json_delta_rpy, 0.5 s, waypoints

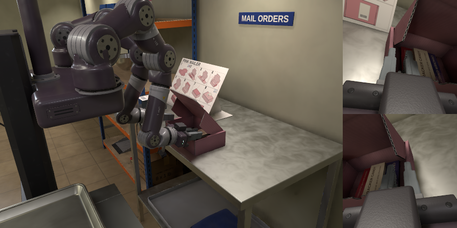R 431 -105 93, 96 12 -24, 8 -98 -17, 18. L 428 104 93, 97 -11 -23, -7 -98 17, 18. Base. Camera -108 -891 560, 44 81 -37, 87 -49 -4

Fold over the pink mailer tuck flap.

{"right": {"position": {"x": -24.1, "y": -41.0, "z": 19.7}, "rotation": {"roll": 2.4, "pitch": -0.6, "yaw": 5.9}}, "left": {"position": {"x": -23.5, "y": 40.9, "z": 19.3}, "rotation": {"roll": -2.5, "pitch": -0.8, "yaw": -5.8}}}
